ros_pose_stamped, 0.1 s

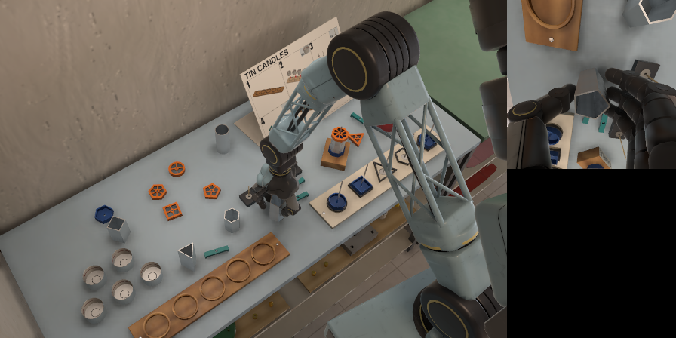R 594 109 76, 0 0 -100, 96 29 0, 42, tips 0 -33 176, 30 28 178, 0 33 178, -30 28 178. Base. Camera -69 531 1349, 52 -27 -81, -46 -89 0
pose: {position: {x: 0.5937, y: 0.1090, z: 0.0764}, orientation: {x: 0.597, y: 0.802, z: -0.001, w: 0.001}}
gripper: {position: 0.0420}
thumb: {thumb_x: 0.0000, thumb_y: -0.0326, thumb_z: 0.1756}
index: {index_x: 0.0303, index_y: 0.0279, index_z: 0.1778}
middle: {middle_x: 0.0000, middle_y: 0.0327, middle_z: 0.1784}
ring: {ring_x: -0.0303, ring_y: 0.0278, ring_z: 0.1778}
base: {forward: 0.0000, left: 0.0000, turn_left: 0.000}

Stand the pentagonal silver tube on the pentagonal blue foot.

pose: {position: {x: 0.6019, y: 0.0764, z: 0.1117}, orientation: {x: 0.598, y: 0.802, z: -0.002, w: 0.001}}
gripper: {position: 0.0270}
thumb: {thumb_x: 0.0000, thumb_y: -0.0290, thumb_z: 0.1749}
middle: {middle_x: 0.0000, middle_y: 0.0273, middle_z: 0.1774}
ring: {ring_x: -0.0303, ring_y: 0.0276, ring_z: 0.1779}
